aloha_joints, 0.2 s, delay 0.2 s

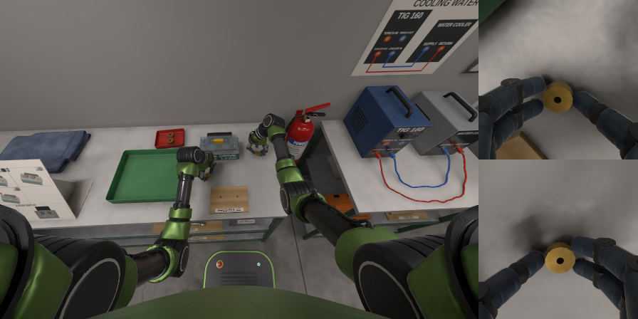R joints -7 32 63 34 -85 105, 660 -100 870, -1 -9 -100, -15 -99 9, 24, tips 0 -21 145, 12 20 147, -12 20 147. L joints -4 4 103 19 -77 147, 523 161 871, -7 6 -100, 79 -60 -9, 25, tips 0 22 145, 12 -20 147, -12 -21 147. Torso joints 668. Base. Head 0 57. Camera 104 0 1660, 54 0 -84, 0 -100 0
[-0.073, 0.064, 1.799, 0.326, -1.342, 2.571, 0.20, 0.000, 0.022, 0.145, 0.012, -0.020, 0.147, -0.012, -0.021, 0.147, -0.122, 0.555, 1.095, 0.587, -1.482, 1.837, 0.19, 0.000, -0.021, 0.145, 0.012, 0.020, 0.147, -0.012, 0.020, 0.147, 0.668, 0.000, 0.000, 0.000, 0.001, 0.996]

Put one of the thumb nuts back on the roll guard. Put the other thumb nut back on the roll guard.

[-0.074, 0.064, 1.800, 0.324, -1.342, 2.572, 0.03, 0.000, 0.009, 0.140, 0.012, -0.009, 0.143, -0.012, -0.009, 0.143, -0.122, 0.555, 1.095, 0.588, -1.482, 1.837, 0.02, 0.000, -0.001, 0.137, 0.012, 0.004, 0.141, -0.012, 0.003, 0.140, 0.668, 0.000, 0.000, 0.000, -0.002, 0.994]
